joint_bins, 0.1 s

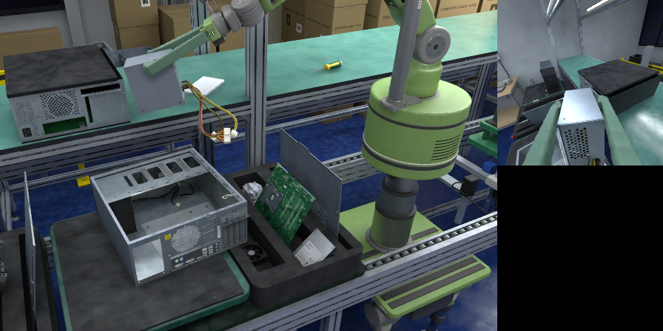R joints -82 36 85 76 -11 110, 252 887 1384, 30 83 -46, 94 -34 0, 94. Torso joints 192. Camera -1045 1199 1846, 76 -37 -53, -44 -90 0

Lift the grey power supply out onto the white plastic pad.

128 125 131 140 116 123 99 128
